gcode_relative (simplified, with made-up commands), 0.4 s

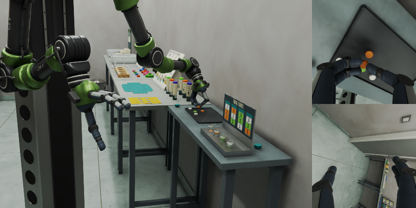R 428 -273 230, 83 -13 -54, 53 -8 84, 126, tips 0 -75 146, 12 74 147, -12 74 147. L 260 712 34, 6 -2 -100, 94 -34 6, 7, tips 0 13 129, 12 -12 130, -12 -12 131. Base. Camera 894 -847 484, -49 83 -26, 86 51 3

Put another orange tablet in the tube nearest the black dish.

T2 G91 G1 X46.1 Y-78.9 Z10.9 A0.0 B0.9 C3.5 S0.0
T2 M100 (thumb) 0.0 -1.1 0.2
